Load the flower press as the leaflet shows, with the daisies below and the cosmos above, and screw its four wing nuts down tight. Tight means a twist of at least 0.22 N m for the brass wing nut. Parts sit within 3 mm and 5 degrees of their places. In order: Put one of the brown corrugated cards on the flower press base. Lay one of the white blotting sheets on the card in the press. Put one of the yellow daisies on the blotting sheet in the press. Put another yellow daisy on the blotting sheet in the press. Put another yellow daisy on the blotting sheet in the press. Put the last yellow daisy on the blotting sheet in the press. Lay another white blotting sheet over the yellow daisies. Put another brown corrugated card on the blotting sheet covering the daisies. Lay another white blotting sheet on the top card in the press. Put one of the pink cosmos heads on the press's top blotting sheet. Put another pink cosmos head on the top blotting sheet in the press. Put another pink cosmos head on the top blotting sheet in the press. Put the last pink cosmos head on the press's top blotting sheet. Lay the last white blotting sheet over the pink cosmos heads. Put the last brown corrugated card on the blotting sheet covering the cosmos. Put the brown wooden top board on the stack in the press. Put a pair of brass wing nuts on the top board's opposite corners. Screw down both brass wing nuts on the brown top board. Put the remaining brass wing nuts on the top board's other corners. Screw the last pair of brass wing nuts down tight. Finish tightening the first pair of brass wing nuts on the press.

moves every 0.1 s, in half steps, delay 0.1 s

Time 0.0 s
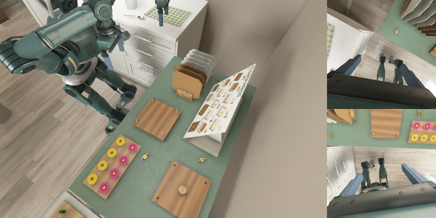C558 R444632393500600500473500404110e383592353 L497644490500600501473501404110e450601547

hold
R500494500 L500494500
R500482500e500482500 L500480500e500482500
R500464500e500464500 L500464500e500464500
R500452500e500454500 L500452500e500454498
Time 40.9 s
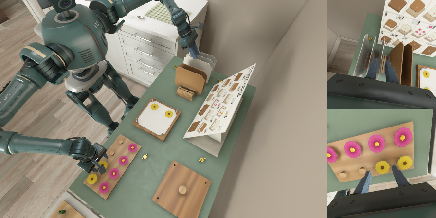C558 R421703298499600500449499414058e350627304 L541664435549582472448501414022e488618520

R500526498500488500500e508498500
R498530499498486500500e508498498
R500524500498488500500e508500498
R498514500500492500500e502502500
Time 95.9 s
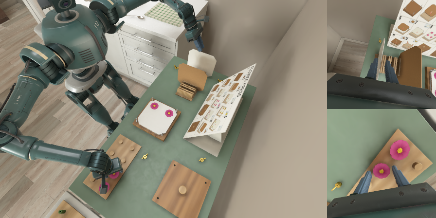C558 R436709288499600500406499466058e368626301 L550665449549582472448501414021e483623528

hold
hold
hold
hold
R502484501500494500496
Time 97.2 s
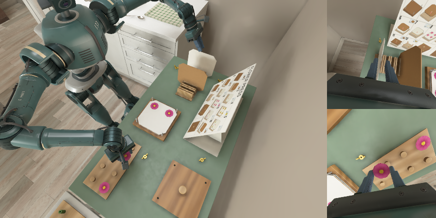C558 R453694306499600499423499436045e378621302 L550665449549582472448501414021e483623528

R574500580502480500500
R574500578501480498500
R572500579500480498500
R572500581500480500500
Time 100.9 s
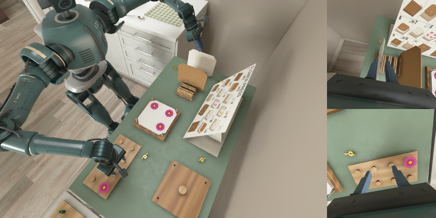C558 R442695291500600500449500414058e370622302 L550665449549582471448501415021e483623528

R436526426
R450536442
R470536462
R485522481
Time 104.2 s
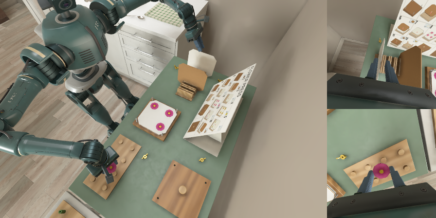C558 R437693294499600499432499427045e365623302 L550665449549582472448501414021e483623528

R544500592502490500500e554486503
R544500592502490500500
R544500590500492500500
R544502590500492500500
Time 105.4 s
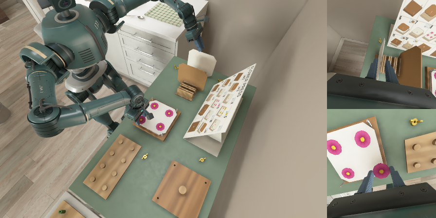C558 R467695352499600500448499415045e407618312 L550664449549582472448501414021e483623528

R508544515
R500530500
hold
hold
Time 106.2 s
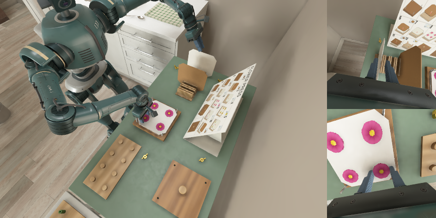C558 R469704357500600500449500414045e413623315 L550665449549582472448501415021e483623528

hold
hold
hold
hold
R507478494 L509516496502500500500
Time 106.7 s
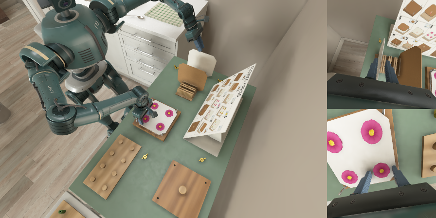C558 R469705358500600500449500414058e413624315 L550665449549582472448501414021e483623528

R516460483 L518530489
R533466459 L520534489504500499500
R540484436 L516528492504500499479
R511500423 L507518496
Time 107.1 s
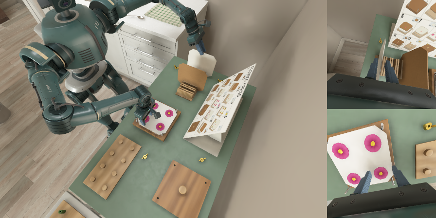C558 R474698351500600499449500414058e412622315 L554670447549583473448503415021e485624525

R477510419e456500472 L502500500
R463520427 L498468500
R469530444 L500438498
R482536471 L501414498
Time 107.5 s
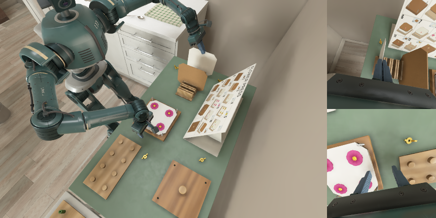C558 R470701335500600500449500414058e405622310 L554667447550583474448504415001e486623524

R497534495 L501400498e502468491
R503520503 L500394500e501464489
L500396500e502462485
R500500500 L502396500
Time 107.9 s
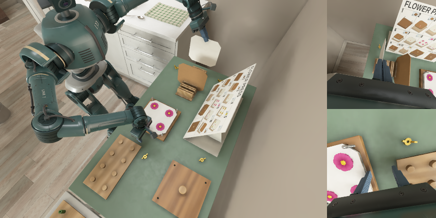C558 R469707333500600499449499414058e403626309 L554646447550583474448504414001e486617522

L500396498
L490402486494500501500
L478418469489500505500
L457460445480500511500
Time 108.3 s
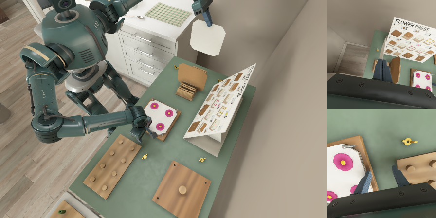C558 R469707333500600499449499414058e403626309 L553624445549583471448501414001e487610517

L441500424473498515500e501496496
L433522416470500518500
L431524414468500519500
L433528414468500519500
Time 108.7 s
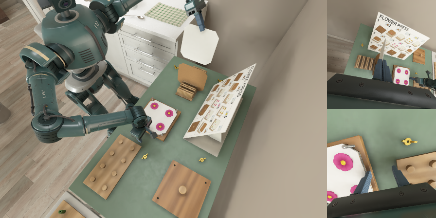C558 R469707333500600499449499414058e403626309 L540624429539580455450478416001e488608515

L434532418468500519500
L435540422470500518500
L438548425470500518500e506522499
L441556428471502516500
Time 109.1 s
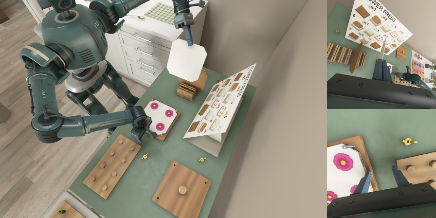C558 R469707333500600499449499414058e403626309 L526631411529573438455453424001e490613514

L444562436473502515500
L446572443475500515500
L450576449477500514500
L452580450478500512500
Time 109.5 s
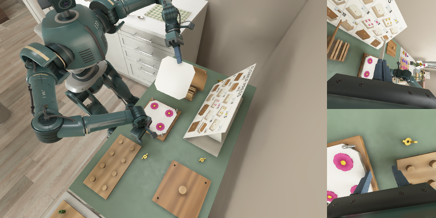C558 R469707333500600499449499414058e403626309 L514646398522562425462434435001e492620513

L455580452478500512500
L455580452480500511500
L456578449482500511500
L455576445485502508500
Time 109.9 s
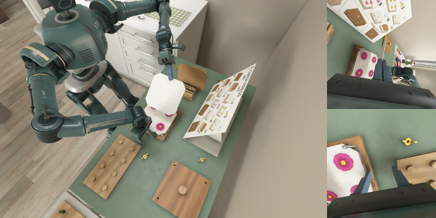C558 R469707333500600499449499414058e403626309 L504663387517551416468422446001e494631509

L459572444491500504500
L467558451494500501500e503558454
L478542462
L489522480500500500500
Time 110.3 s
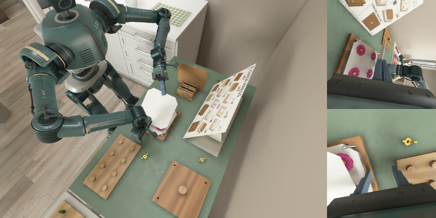C558 R469707333500600499449499414058e403626309 L495677376514546413470418452001e495645499

hold
hold
hold
hold
L496512493
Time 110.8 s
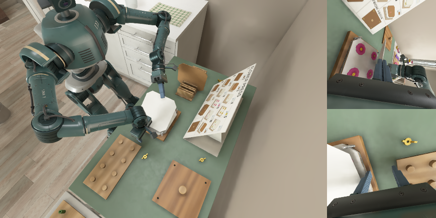C558 R469707333500600499449499414058e403626309 L494678374515547413470418451001e495648496

R502500500 L490522486500500500517
L491518488
hold
hold
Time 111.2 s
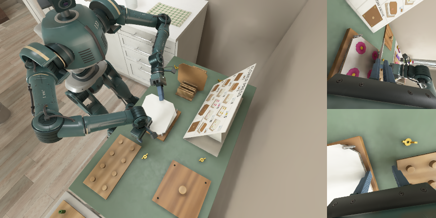C558 R469707333500600499449499414058e403626310 L493682372515547413470418451015e495651494

L502504501
L506518509507500496500
L511536518515500492500
R500500502 L512544522516500490500
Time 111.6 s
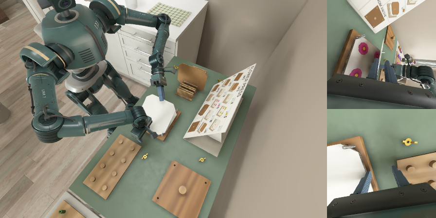C558 R469707333500600499449499414058e403626310 L494684373516549414468420448018e495651494

L511548520518500489500
L511550518518500491500e504492493
L508548515518500491500e504494491
L507540513516500490500
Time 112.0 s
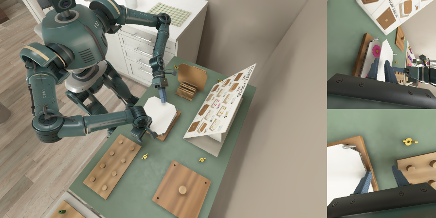C558 R469707334500600499449499414058e403626310 L496695378519559421463430439018e495650494

R500500502 L508532515513500493500
L514516521
R502500501 L517502527502500500500
L509498518
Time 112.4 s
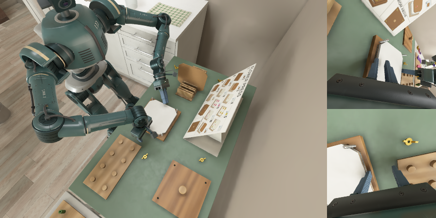C558 R469707334500600499449499414058e403626310 L499700382522563426460437434018e495650494

L504500507
L500500500
hold
L500496502502500500500
L504476516507500496500
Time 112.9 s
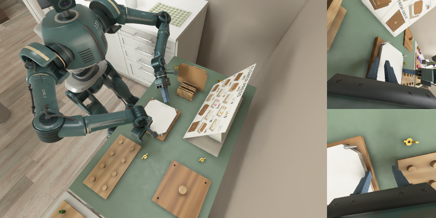C558 R469707334500600499449499414058e404626310 L500700383522563426460437434018e495649497

L510450531515500492503
L515428542520500489500e509428520
L517418549523500486500e506420523
L520414555525500485500e500422525
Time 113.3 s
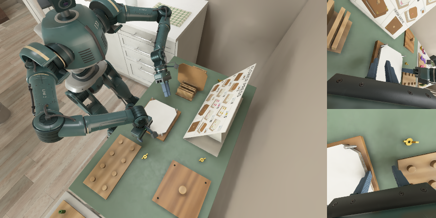C558 R469707334500600499449499414058e404626310 L502690389526569432457445428021e496640500

L523414556525500485500
L533420556527500485500
L548428558530500482500
L562442556532500481500
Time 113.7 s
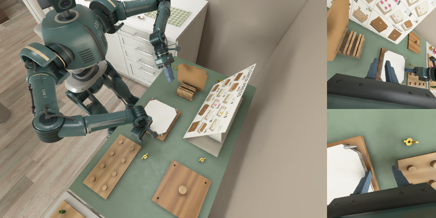C558 R469707334500600499449499414058e404626310 L507672401534577446452465420021e495625505

L572456554532500481500
L579474552531500484500e495470503
L581488552527500485500
L569504544518500489500
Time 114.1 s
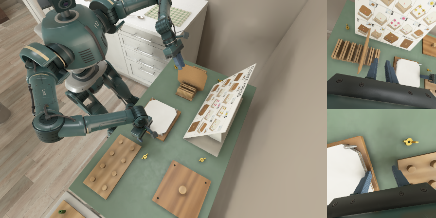C558 R469707334500600499449499414058e404626310 L522662413545582464448491415021e494617507

L548518533509500494500
L523514519
L508504506
hold
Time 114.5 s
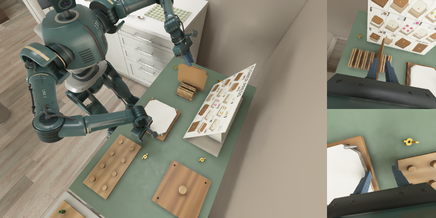C558 R469707334500600499449499414058e404626310 L533664420549582471448501415021e493618509

hold
L509518494502500500500
L518532489504498499500
R500500500 L520536489
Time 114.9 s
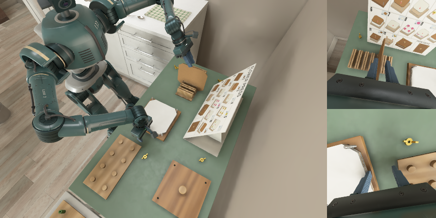C558 R469707334500600499449499414058e404626310 L534667419549582472448502415021e493618509

L516528492502500500500
L507516496502500500500
L503504497
hold
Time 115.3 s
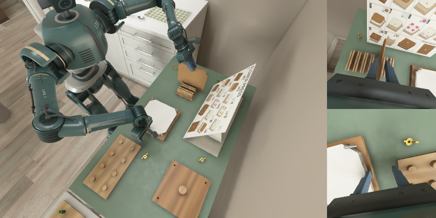C558 R469707334500600499449499414058e404626310 L537672418550583474449504414021e495621505

L500500500500500500479
hold
hold
hold
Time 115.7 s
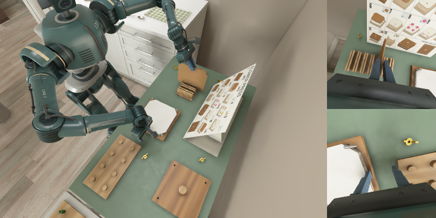C558 R469707334500600499449499414058e404626310 L537672418550583474449504414006e495621505

hold
hold
L500496498
L500470498
L500440500e495474505
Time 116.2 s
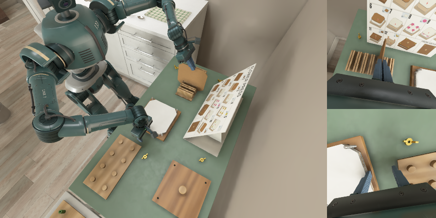C558 R469707334500600499449499414058e404626310 L537671418550583474449504414002e495620505

L498416499498500500500e493460504
L495410495494500501500
L481430480485500508500
L467460467477500514500
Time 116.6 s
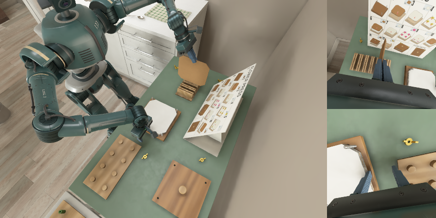C558 R469707334500600499449499414058e404626310 L537655417550582472449502414002e494614505

L459494459471500516500
L454518458470500518500
L454528458470500518500
L454526458470500518500
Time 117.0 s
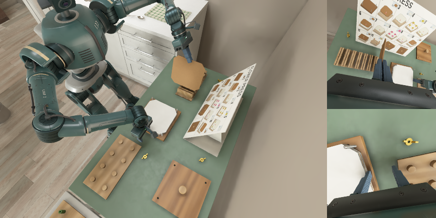C558 R469707334500600499449499414058e404626310 L528652409540581457450480416002e494616506

L454526458470502518500e500524508
L454526458468502519500e500524506
L454526458468500519500
L454524458468500519500
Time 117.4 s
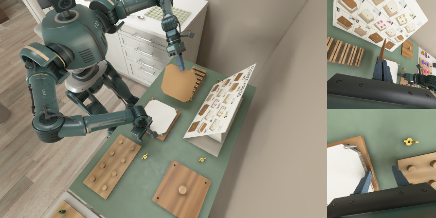C558 R469707334500600499449499414058e404626310 L518658400529573439454454424002e494621508

L455524460470500518500
L455526460469500516500
L454528456469500516500
L452532450470500518500
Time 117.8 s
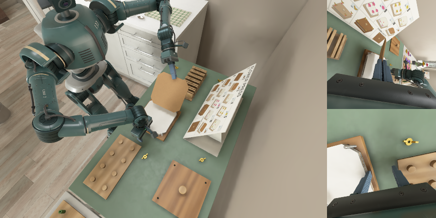C558 R469707334500600499449499414058e404626310 L508664391521560423462432437002e494630508

L453544444477500514500
L454554442484500508500
L464550449491500504500
L476538463
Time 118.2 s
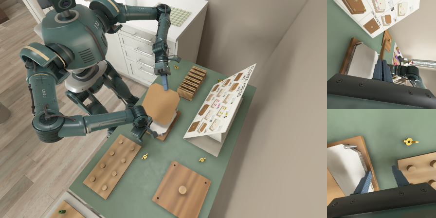C558 R469707334500600499449499414058e404626310 L498673379515548413470419450002e495644501

L489520482e501514479
L497506495
L500500500
hold
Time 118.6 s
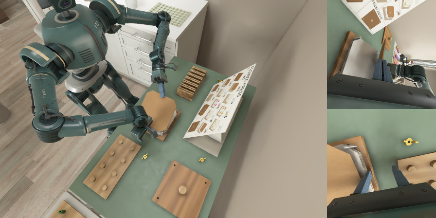C558 R469707334500600499449499414058e404626310 L494678374515546413470418451002e495649496

hold
hold
R498500499 L496512491500502500500
R497500495 L491520482500502500515
L492516485
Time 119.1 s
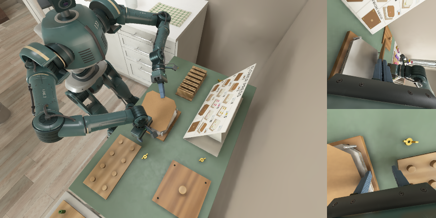C558 R469707334500600499449499414058e403626310 L494679374514547413470418451002e495649496

hold
hold
L500504502502500500500
L504518509507500496500
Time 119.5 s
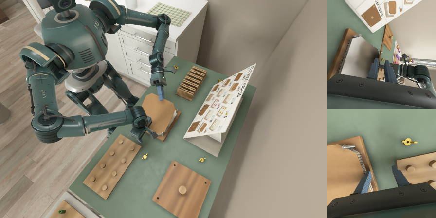C558 R469707333500600499449499414058e403626309 L493681372514546413470418452017e495651494

L511534518513500493500
L514544521516500490500
R500500502 L511548520518500489500
L508550516520500489500e502498493
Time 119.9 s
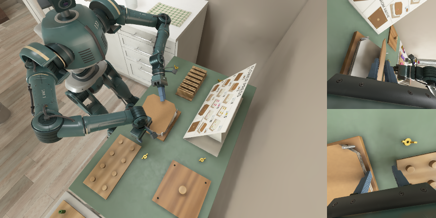C558 R469707333500600499449499414058e403626309 L495687375516553417466424445017e495651495

R500500502 L508550515518500489500e504496491
L509542512514500490500e502498493
R502500501 L510532514513500493500e500502498
L512516522e499494513
